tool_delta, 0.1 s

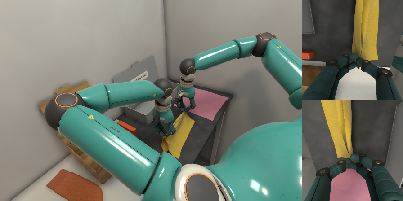R 115 513 627, -5 100 4, -79 -6 61, 0, tips 0 -11 143, 12 3 143, -12 -2 145. L -4 512 474, -6 100 5, 79 7 -61, 0, tips 0 17 144, 12 3 144, -12 4 145. Base. Camera 1392, -6 57 82, 99 11 0

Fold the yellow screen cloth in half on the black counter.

R499527525495500500500t500509496i500498499m500491495 L500474525504500500500t500490496i500506497m500508496
